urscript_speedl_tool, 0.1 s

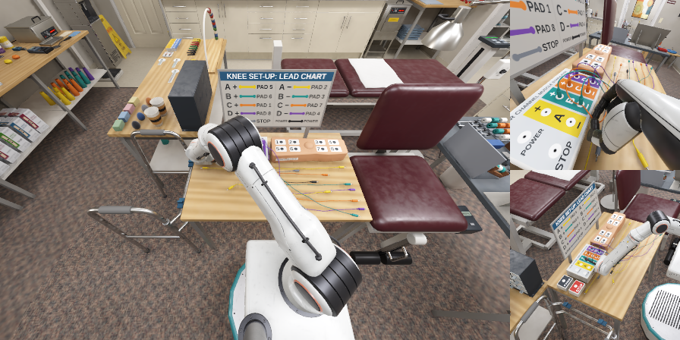R -106 809 637, 0 91 41, 100 0 0, 0, tips 25 58 155, 27 74 157, 9 64 89, -14 60 80, -31 59 72. Base. Head 0 54. Camera 864, 0 81 58, 100 0 0

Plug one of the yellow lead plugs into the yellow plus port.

speedl(in_tool([0.022, -0.048, -0.001, 0.00, 0.00, 0.00]), a=5)
rq_move(254)
set_thumb([0.000, 0.000, 0.000])
set_index([0.000, 0.000, 0.000])
set_middle([0.000, 0.000, 0.000])
set_ring([0.000, 0.000, 0.000])
set_little([0.000, 0.000, 0.000])
set_base([0.000, 0.000, 0.00])
set_head([0.00, 0.00])
